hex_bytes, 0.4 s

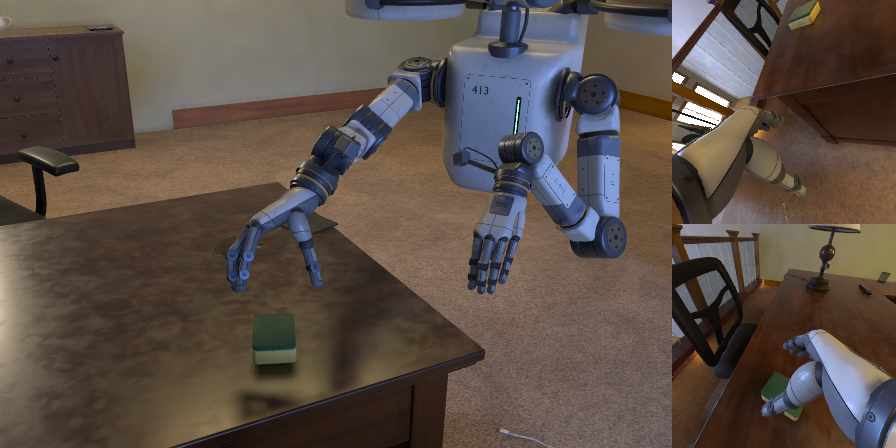R -80 439 821, 7 84 -54, -95 -11 -30, 94, tips 15 -8 124, 21 101 126, 4 102 125, -13 102 122, -28 101 104. L 263 537 1043, 0 100 0, 47 0 88, 96, tips 15 12 123, 21 -106 124, 4 -106 125, -13 -107 122, -28 -104 102. Camera 1286, 0 40 92, 100 0 0

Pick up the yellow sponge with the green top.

7BB7F5866800800800043800800800800800800800800800800800800800800800800800883800800800000800800800800800800800800800800800800800800800
